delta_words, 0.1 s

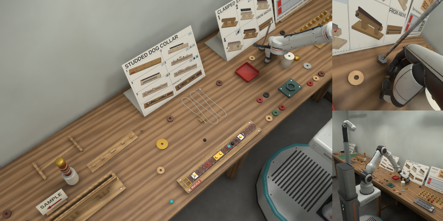R 584 1364 1228, 1 100 6, 34 -6 94, 8, tips 24 45 154, 25 88 157, 9 62 105, -14 57 94, -30 56 85. Base. Camera 1361, 0 85 53, 100 0 0

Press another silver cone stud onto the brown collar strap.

R right 0 tipaway 0 close 5t500504501i500495500m500501500r500500499l501500499
